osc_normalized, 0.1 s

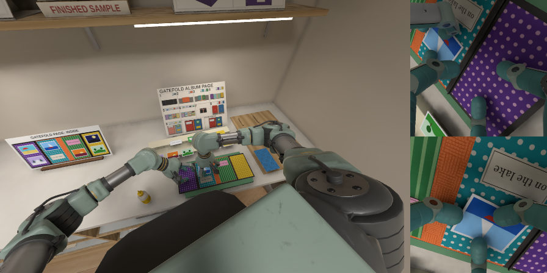R 396 -214 16, -3 -7 -100, 41 91 -7, 34, tips 0 -26 133, 21 13 132, -21 13 132. L 415 -114 37, -16 -59 -79, -73 61 -30, 44, tips 0 30 147, 26 -15 146, -26 -15 147. Base. Head -29 49. Camera 90 -39 685, 58 -31 -75, -48 -88 0

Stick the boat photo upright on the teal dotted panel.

[0.000, 0.000, 0.000, -0.035, 0.013, 0.000, 0.56, 0.000, 0.000, 0.000, 0.000, 0.000, 0.000, 0.000, 0.000, 0.000, 0.000, 0.000, 0.000, 0.000, 0.000, 0.000, 0.24, 0.000, 0.000, 0.000, 0.000, 0.000, 0.000, 0.000, 0.000, 0.000, 0.000, 0.000, 0.000, 0.000, 0.000]
